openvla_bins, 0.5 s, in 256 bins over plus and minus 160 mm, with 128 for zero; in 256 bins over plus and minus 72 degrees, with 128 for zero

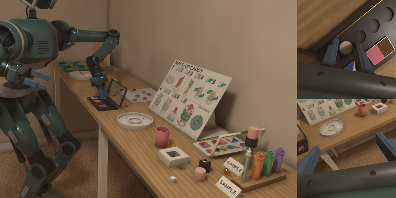R -390 -64 1039, 89 33 31, 20 32 -93, 110. L -252 -14 1573, 27 95 16, -39 26 -89, 31. Base. Camera 509, 7 -95 -31

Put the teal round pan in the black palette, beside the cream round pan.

128 128 128 128 128 128 255 124 82 112 128 126 128 83 128 128 128
